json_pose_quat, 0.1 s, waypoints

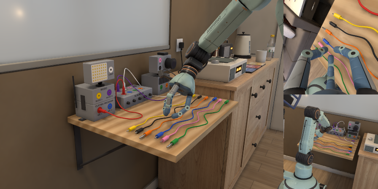R 400 104 63, 8 66 -75, 4 -75 -66, 19, tips 0 -17 147, 15 9 147, -15 9 147. Base. Camera 17 776 348, 58 -77 -28, -80 -60 0
{"arm": {"position": [0.400, 0.104, 0.063], "rotation": [0.353, -0.935, -0.005, -0.042], "gripper": 0.019, "thumb": [0.000, -0.017, 0.147], "index": [0.015, 0.009, 0.147], "middle": [-0.015, 0.009, 0.147]}, "base": [0.000, 0.000, 0.000]}

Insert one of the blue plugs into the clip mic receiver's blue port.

{"arm": {"position": [0.394, 0.123, 0.052], "rotation": [0.376, -0.927, 0.002, -0.007], "index": [0.016, 0.009, 0.147]}}
